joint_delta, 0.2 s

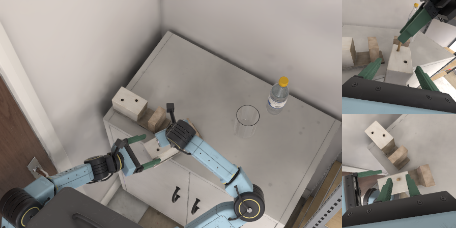R joints -17 115 54 110 -65 86 -155, 391 -332 136, 45 13 -89, 26 -97 -1, 36. L joints 152 -13 -129 100 -56 -17 -147, 366 -264 81, 27 -89 -38, -96 -29 1, 92. Torso joints 52. Camera -344 -195 1904, 41 -8 -91, -22 -97 -1

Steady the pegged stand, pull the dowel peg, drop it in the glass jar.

R490486486531481475509500 L481461498463507516504500
